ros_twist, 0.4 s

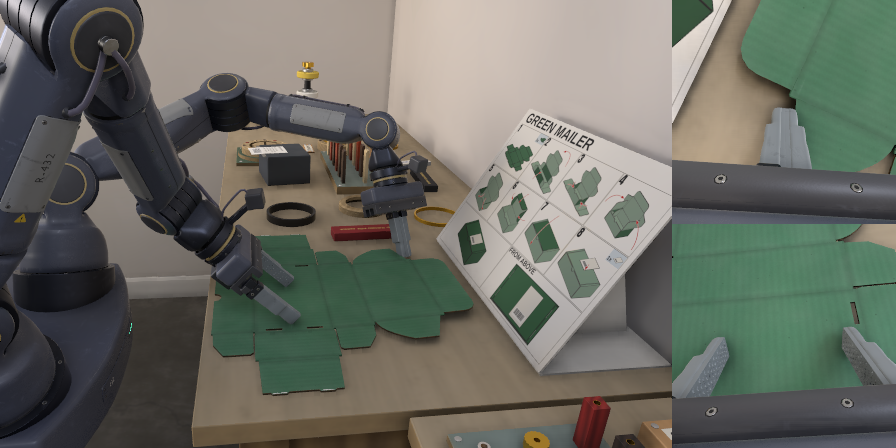R 432 -27 18, 73 0 -69, -1 -100 0, 100. L 657 117 16, 15 -45 -88, -94 -33 0, 0. Base. Camera 372 -760 445, 16 91 -39, 99 -16 4

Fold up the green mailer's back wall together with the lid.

right_twist: {linear: {x: 0.000, y: 0.000, z: 0.000}, angular: {x: 0.00, y: 0.00, z: 0.00}}
right_gripper: {position: 0.100}
left_twist: {linear: {x: -0.003, y: 0.002, z: 0.034}, angular: {x: -0.10, y: 0.27, z: 0.24}}
left_gripper: {position: 0.000}
cmd_vel: {linear: {x: 0.000, y: 0.000}, angular: {z: 0.000}}
